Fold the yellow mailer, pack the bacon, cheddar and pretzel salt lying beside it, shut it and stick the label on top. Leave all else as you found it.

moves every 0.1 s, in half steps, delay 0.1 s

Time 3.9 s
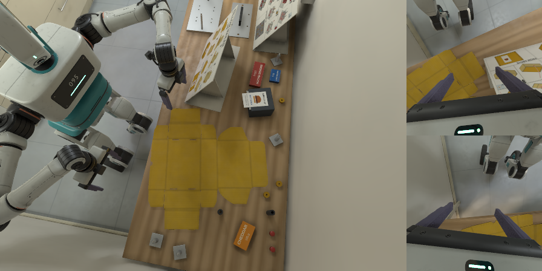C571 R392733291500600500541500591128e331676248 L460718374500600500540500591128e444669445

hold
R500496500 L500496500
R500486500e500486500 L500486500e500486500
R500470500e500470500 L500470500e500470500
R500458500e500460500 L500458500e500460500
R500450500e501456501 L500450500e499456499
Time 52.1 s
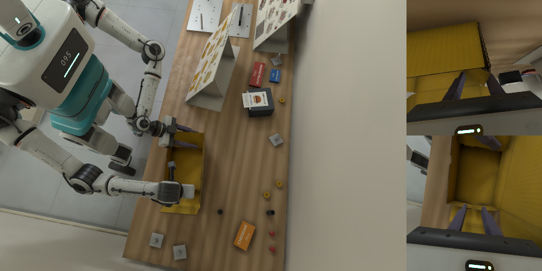C571 R466743276502599514600499493043e393692279 L482750332580559494507500600056e437693408

hold
hold
L503504500
L502504503501500502460
L504506518501500502460
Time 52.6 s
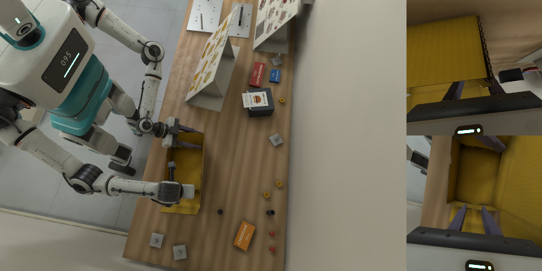C571 R466743276502599514600499493043e393692279 L485751332583556494507500600056e437694408

L505506529500500500460
L503508523
L503508510502498499470
L504508502e501496494
L503510500
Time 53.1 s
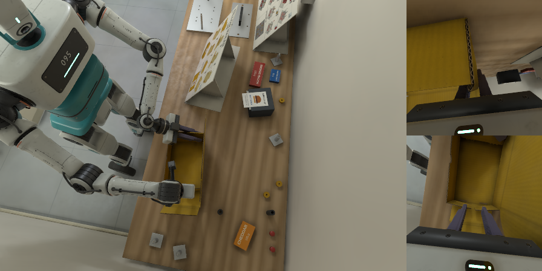C571 R466743276502599514600499493044e393692279 L485752336583555494507501600018e438695413

L502516496
L502524496
L501530494500500503495
L499536493501500504500
L498538491
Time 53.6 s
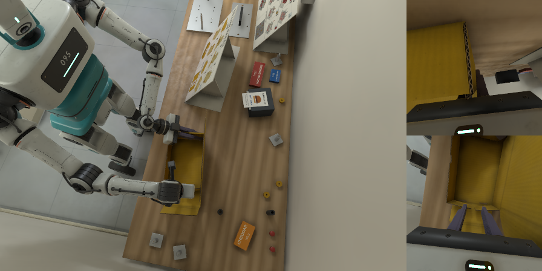C571 R466743276502599514600498493044e393692279 L486753337584554495506500600011e437695412

L500542490
L500546490
L501546492
L501542492
hold
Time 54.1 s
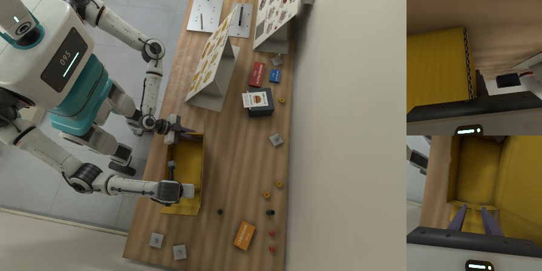C571 R466743277503599514600498493044e393692279 L485756337581558495506500600010e437695412

hold
L503532490
L503518490
L503502490
L504498489
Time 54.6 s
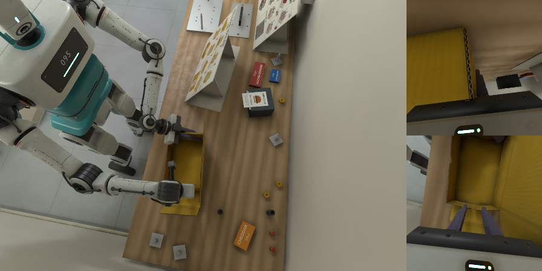C571 R466743277502599514600499493044e393692279 L485757337580560495506500600010e437696412

L504498489
hold
R496522498
R496514498497498500511
R498476494490492487500
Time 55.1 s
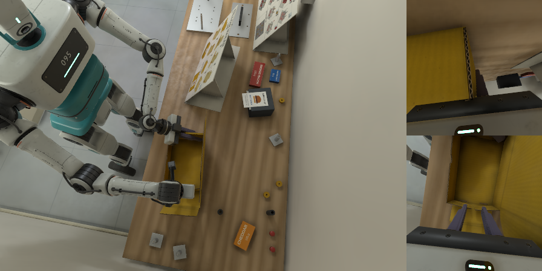C571 R466743276502599514600499493044e393692279 L485756337581559495507500600010e437696412

R499434488481484472500
R500410480476480463500e448514457
R498418471477480464500
R494452444482480464500
R489482415486482460500
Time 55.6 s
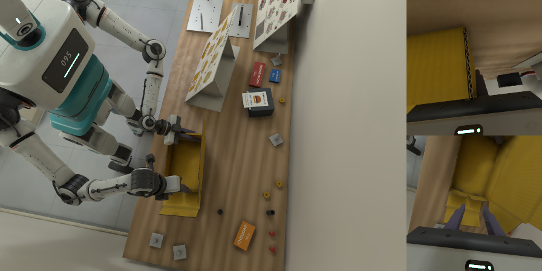C571 R466725271530595498595471511055e382696270 L485756336581558494507500600010e437695412

R483496401488482459500
R482500400488482459500
R483504404486484460500
R485514413489486463500
R490544445494492477500
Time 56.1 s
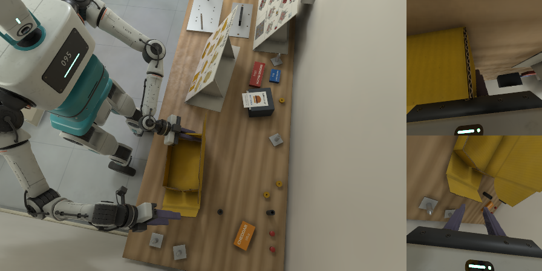C571 R461725245564577494574440532055e352702260 L485756336581558494507500600010e437695412

R496576475499500488500
R500598497503504495500
R501602507504506499500
R502584522503506500500
R503560536503504500500
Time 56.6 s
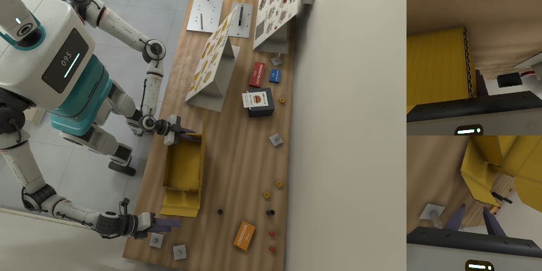C571 R460746241571571495568434531055e341709265 L485756336581558494507500600010e437695412

R503530549
R504510560
R505500565
R504496558498498501500
R505484545494494502500
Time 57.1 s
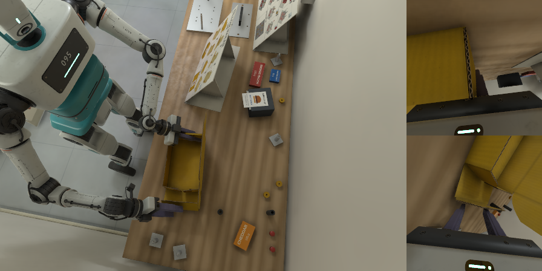C571 R461751255571570494569434529055e340715272 L485756336581558494507500600010e437695412

R502476539491488502500
R505470542488484501500
R505472549487484503500
R508476555487484503500
R509480557487484503500e515498496
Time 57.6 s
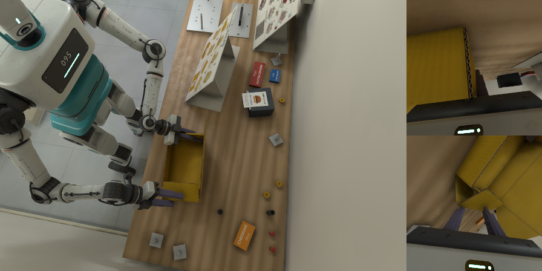C571 R462743266571570494565438544055e341715272 L485756336581558494507500600010e437695412

R509488559487484503500
R508494555484484502500
R508500539477476503500
R509504521471468502500
R510508513467464503500
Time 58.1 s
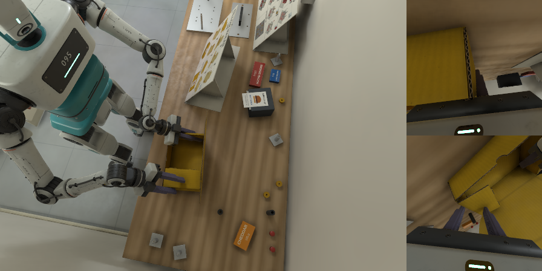C571 R464740279570571494556450566055e346715272 L485756336581558495507500600010e437696412

R511512511464462503500
R511516511464462503500
R511518511464462503500
R515520509464462503500
R521522507466466499500
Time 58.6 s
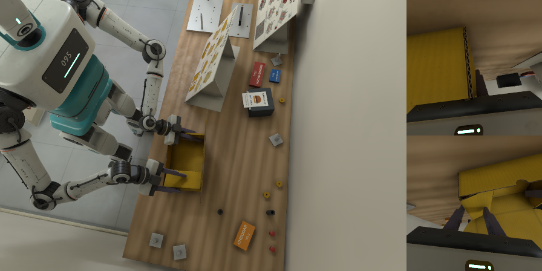C571 R467743282571570494528480594055e348710267 L486756337581559495506500600010e437696412

R537526504471472492500
R550528499478478484500
R558526496486488478500
R557524491493496475500
R535514493498500484500
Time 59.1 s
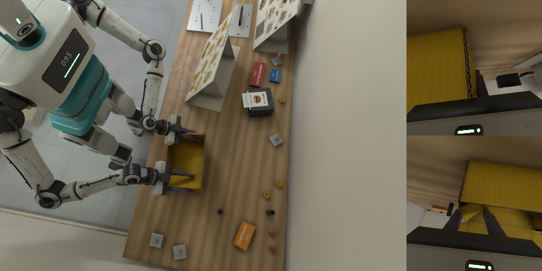C571 R478750282580560494507500600055e351711268 L486756337581559495506500600010e437696412

hold
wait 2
R502502499
hold
hold
R503504498
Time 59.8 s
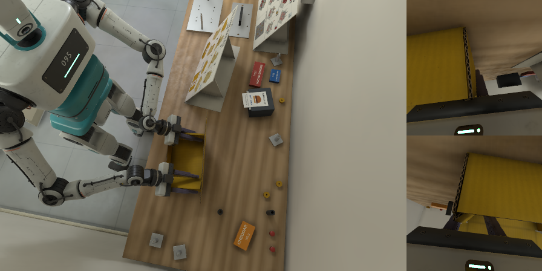C571 R481751282583556494507500600055e352713270 L486756337581558495506500600010e437696412

hold
R502502499
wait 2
R499504483500500500490
R498506468500500500490
R499506473500500500460
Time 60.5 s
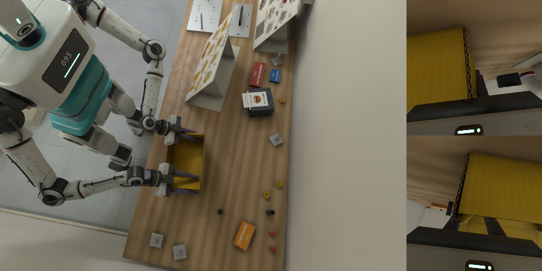C571 R481751280583556494507500600055e352712270 L486756336581558495507500600010e437696412

R500506490500500500463
R501506494
R501510494498502501500
R501514494
R500518490
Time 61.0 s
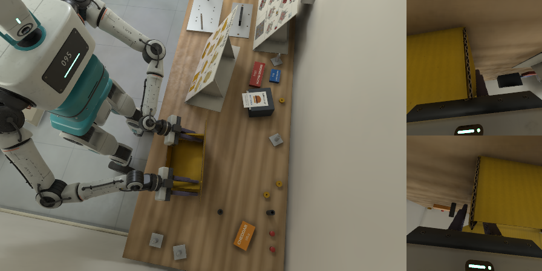C571 R481753278583556495507499600031e351711269 L485756336581558494507500600010e437696412

R500524503
R499530506
R498536504
R498544504500502503497
R497548505500502503497
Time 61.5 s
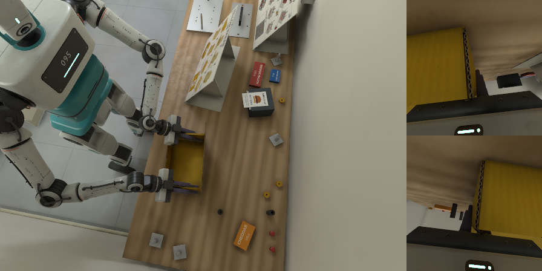C571 R481754276583555494507500600011e351711269 L485756336581559495506500600010e437696412

R498552507
R499550506
R501546507
hold
R502536506
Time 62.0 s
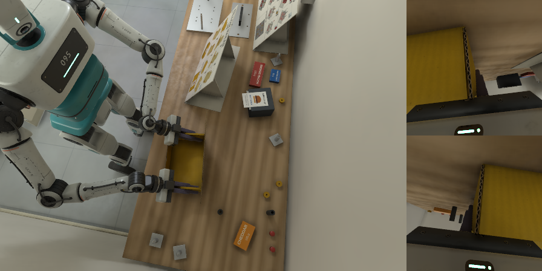C571 R481756276581558494507500600010e353711268 L485756336581559495506500600010e437696412

R502522506
R502506506
R502502506
hold
hold
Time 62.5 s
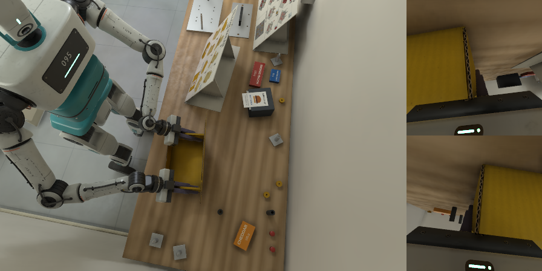C571 R481756276581559494507500600009e352711268 L485756336581558495506500600010e437696412

hold
L502502499500500500500
hold
hold
L502500499
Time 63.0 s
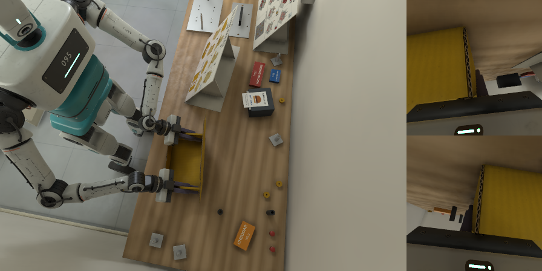C571 R481756276581558494507500600009e352711269 L485756336581559495506500600010e437696412

L500502500500500500500
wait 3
L502500499500500500540
L502500499500500500540
L502500499500500500540
L502500499500500500540
L500500500500500500540
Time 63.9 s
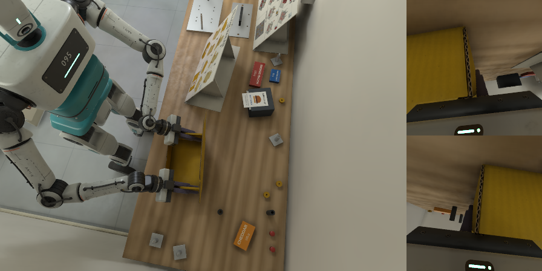C571 R481756276581558494507500600009e352711269 L485756336581559495506500600010e437696412

R502506506 L500502500500500500540
L500504500500500500534
hold
L501502502
hold
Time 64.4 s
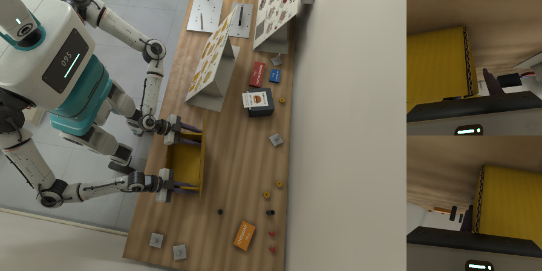C571 R481755276581558494507500600009e352711269 L485756336580559494507500600064e437696412

hold
L487480500500500497500
L463450498501500502500
L446430499500500510500
L438426503501500514500e516474500
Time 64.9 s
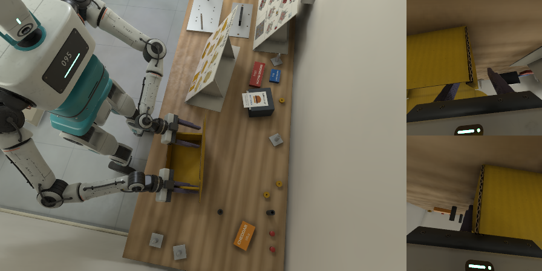C571 R481756277581558494507500600009e352711269 L481750336580560495507500600080e438695413

L441424506505504516500e520468502
L449422512508514517500e524468517
L462420522511528514500e531460539
L478418533515542513500
R509506511501504494500 L489418544517548512500
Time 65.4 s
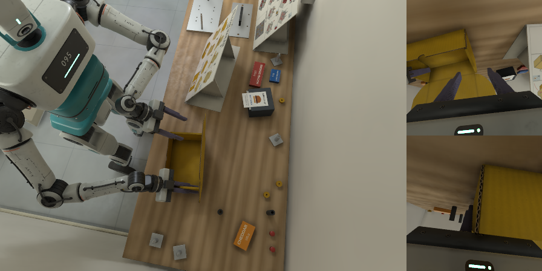C571 R481755277581558494507500600009e352711269 L466729339570571489519497598080e444686418

R516506523501508494500 L498422552517550512500
R522506531499510496500 L508432562517548512500
R525506531499510496500 L520442571515542509500
R526504530499512493500 L531454578513536507500e494452609
R525504531499512493500 L538462584513530507500e484456612
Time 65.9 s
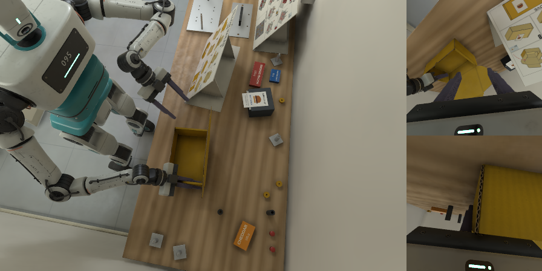C571 R485756282581558490512500599009e356715275 L467709355553580473560487579080e450672444

R522506531499510496500 L545468589512528506500e472464606
R523506530501510494500 L550472596512528506500
R523504530499512493500 L552472599512526506500
R522506531499512496500 L552472599512526506500
R517506525499508496500 L552472599511526504500
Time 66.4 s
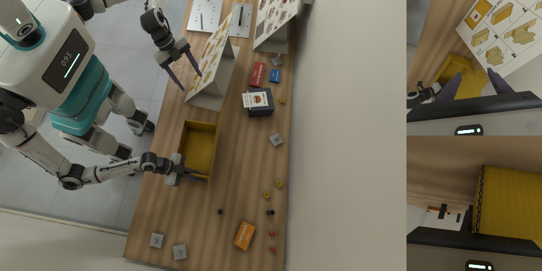C571 R491755289580558483521500598009e363720286 L479700381540586469580483557080e442662473

L552472599511526504500
L552472599512526506500
L552472599514526505500
L551472600514526505500
L551472600512526503500
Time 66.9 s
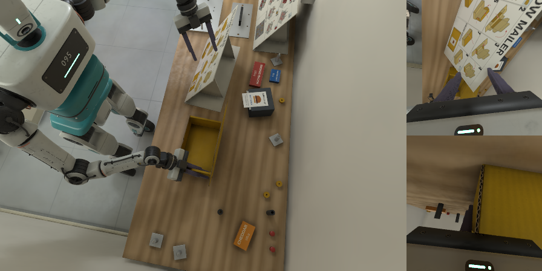C571 R493756292579558481523500597009e366720290 L493692408528591470593483533080e433658485

L552474599511528504500e505480496
L553474600512528506500e514476486
L552474602514526505500e520476474
R502506503 L553474600515526503500e526472465
L540480573511518501500
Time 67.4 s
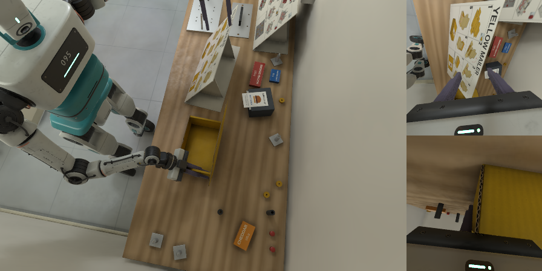C571 R493756292579558481523500597009e365720291 L507684436515595473599486507080e436652483

L518492532
L505500506504502499500
hold
hold
hold
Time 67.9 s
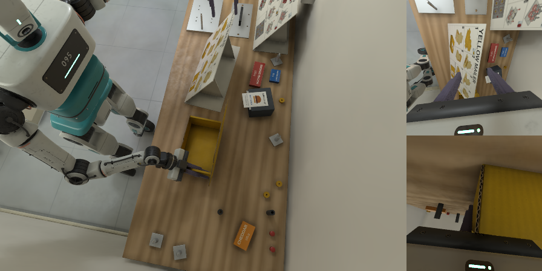C571 R493756292579558481523500597009e366721290 L512681446512596476599487497080e439649479

Le495496504
Le493480508
Le492474509
Le489478509
Le492478506
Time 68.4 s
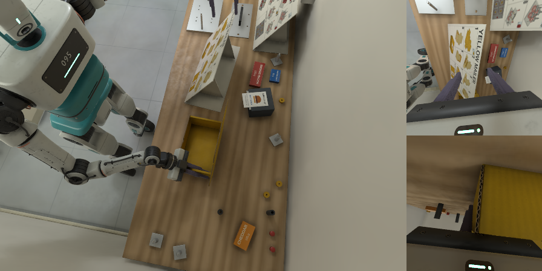C571 R493756292579558481523500597009e366720290 L512681446512597477599487497080e437645480

Le489476506
Le491476505
Le492478503
Le490474503
Le493476501
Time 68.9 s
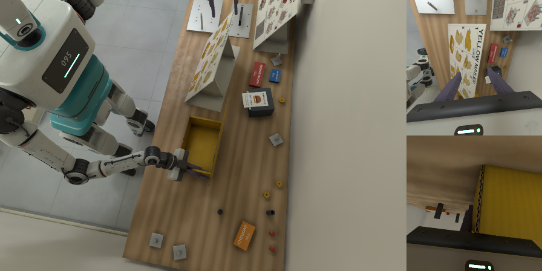C571 R493756293579558481523500597009e366720290 L512681446512597477599487497080e435639481

Le492474499
hold
hold
hold
hold
B507500499
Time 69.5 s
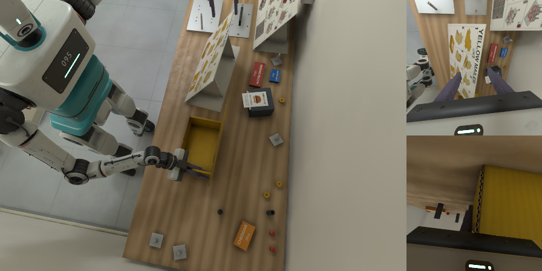C571 R493756293579558481523500597009e366721290 L512681446512596477599487497080e434634481

B520500496
B535500493
R508506497499502496500 B546500491
B554499490
R503506497 B557499490
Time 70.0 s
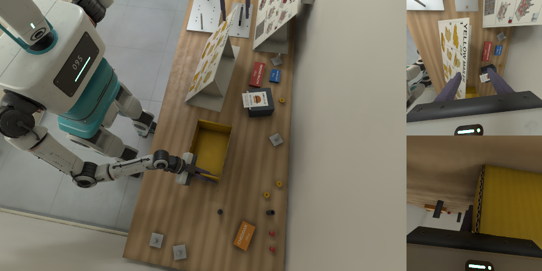C571 R504755286579558479526500597009e377721286 L526681439512596476599487495080e448634476

B556499490
B550500491
B541500492
B528500494
B513500497
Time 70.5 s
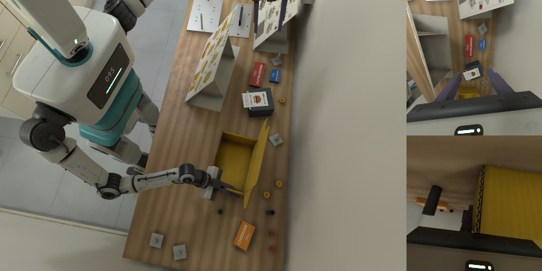C571 R528756271578559476529500596009e401721276 L556682423510597476599487492080e479634462

hold
hold
hold
hold
hold
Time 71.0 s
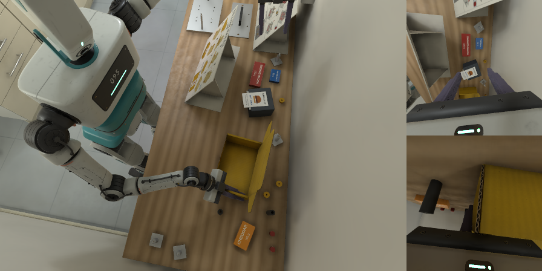C571 R530755269578557475530500595009e403721275 L558681421510597476599487491080e483634460

hold
R500500500500500500500
hold
hold
hold
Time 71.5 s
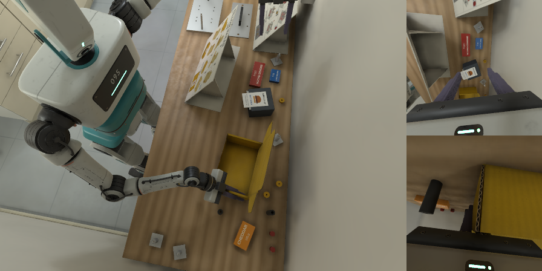C571 R530756269577558476530500595009e404721275 L559681420510597476599487491080e483634460

hold
R500500500499500499540 L501542504503504503500
R499494501500500500540 L501586510502510506500
R481462509502498506540 L499602514502510506500
R459428517503496513540 L499598514502510506500
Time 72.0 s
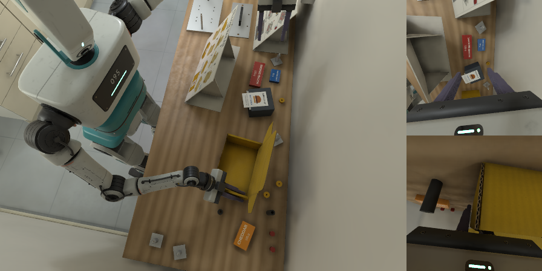C571 R530754269577559476530500595030e404721275 L559693422506597477599490486080e484638461

R442416522505498517528 L498596513502512506500e512526492
R437422513505500517500 L499596511502510506500
R438440488503502516500 L501598513502510506500
R442458458503506513500 L499598511502510506500
R452480422502508511500 L499596508504510504500
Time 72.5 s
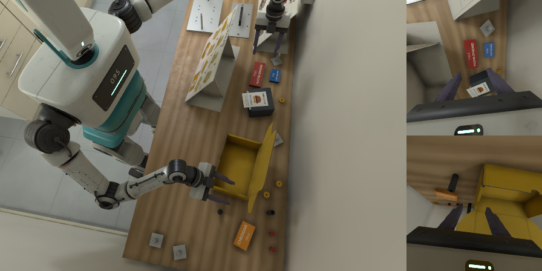C571 R514734270569569478530500595069e401718267 L559721426498598479597497476080e487647458

R466500399502510509500 L499594508503508503500
R496516402502510506500 L501596504501504501500e516540475
R526524418500508503500 L503592503e511536477
R551530428500508503500 L501558501
R565534434501508501500 L500518500500500500500
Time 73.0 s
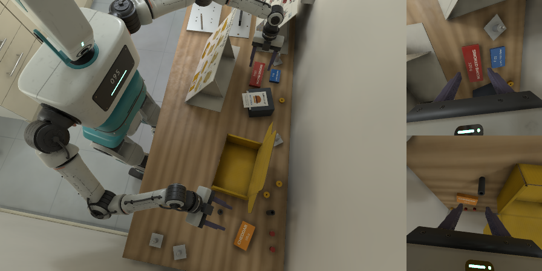C571 R513737246562574474538501593069e399713259 L558746427494598481596500471080e491658451

R572538439501508501500
R570536443500508500500
R545522466
R515506490
hold
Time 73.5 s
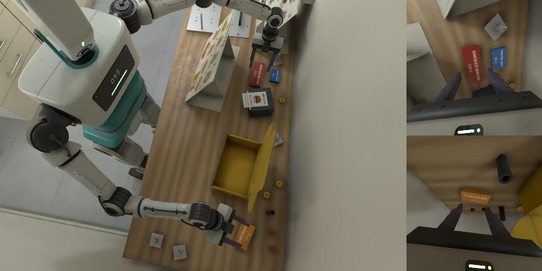C571 R528745232560575472543500590069e414707261 L559747427494598481596500471080e491659451

R500498500500500500500
R500500500
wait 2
L499500501
R500500503 L497498503
hold
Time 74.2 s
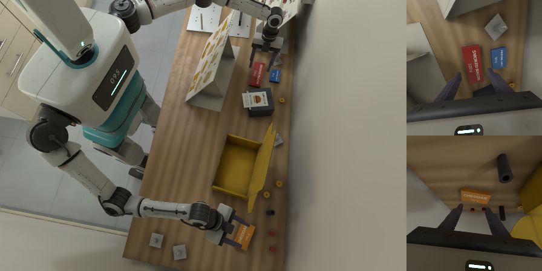C571 R528745232560575472543500590069e414707261 L558747427494598481596500471080e491659451

hold
R500500500
hold
L499518499
L498552494
L499568493
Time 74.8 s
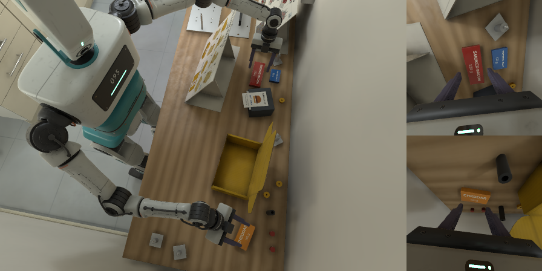C571 R528744233560575472543500590069e414707262 L558749427494598481596500471080e491660451

L500558494
L499536496
hold
L500502500
hold
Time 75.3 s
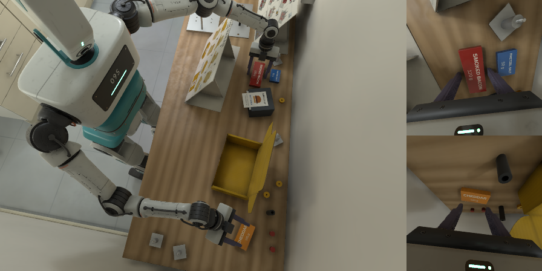C571 R528744233560575472543500590069e414707262 L558760426494598481596500471080e492667447

hold
L500500500500500500473
hold
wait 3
L499500501500500500492
L499480499
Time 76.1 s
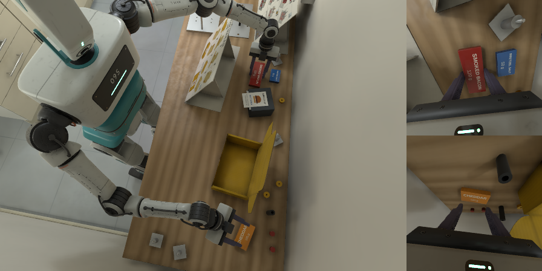C571 R528745233560575472543500590069e414707262 L558760426494598481596500471058e492667447

L497438497
L491402484501500501500e488438535
L478392463e488434535
L467400441e491444524
L462412421501502504500
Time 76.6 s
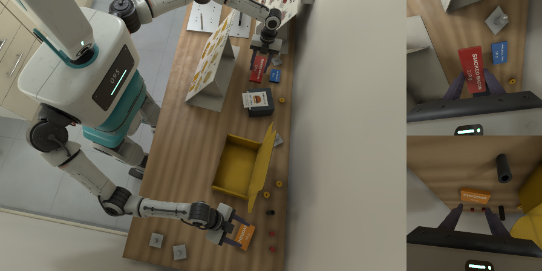C571 R528745233560575472543500590069e414707262 L555742422495598482596500471058e490656454

L463428410
L467454406
L472476402e514486471
L472488394e521486457
R500500500 L470494385500500500500e524488446
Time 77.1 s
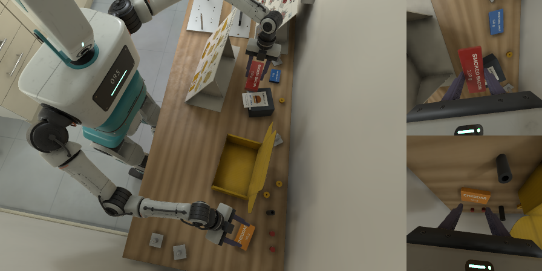C571 R528744233560575472543500590069e414708261 L546726398493598483596502471058e490647452

L469498381e525490438
L470498379e522494435
L472498381499502499500e521496428
L470500382e519500422
L469504383e513500419
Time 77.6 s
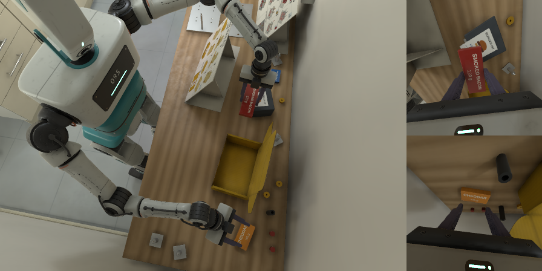C571 R528744233560575472543500590069e414707261 L538725365493598483595501470058e497645434

L467506385e509502414
L465510382499500499500e504504408
L462514382
L460520383
L461524387496500498500
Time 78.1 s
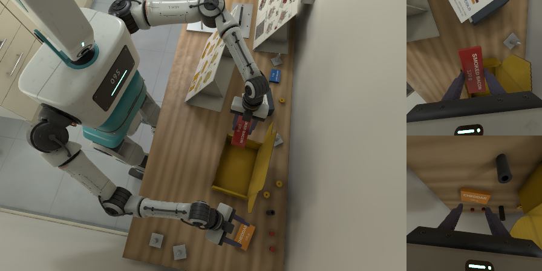C571 R528744233560575472543500590069e414708261 L528728332493598483595501470058e499646409

L463530391e479524409
L471544413e477530419
L487570450e479548444
L503590479e482556468
L509596495e483560475
